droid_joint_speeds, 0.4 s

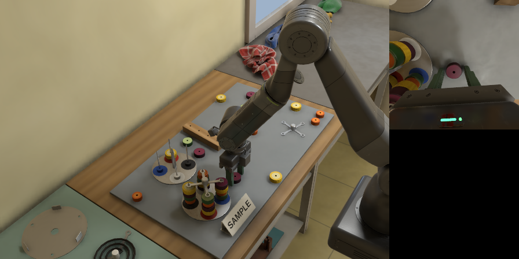R joints -19 46 99 0 35 19, 501 83 24, 0 0 -100, 1 -100 0, 50. Torso joints 449. Base. Camera -3 862 983, 50 -59 -63, -79 -60 -6

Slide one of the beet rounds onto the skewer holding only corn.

[0.00, 0.00, -0.01, 0.00, 0.01, 0.00, 0.73, 0.000, 0.000, 0.000, 0.000]
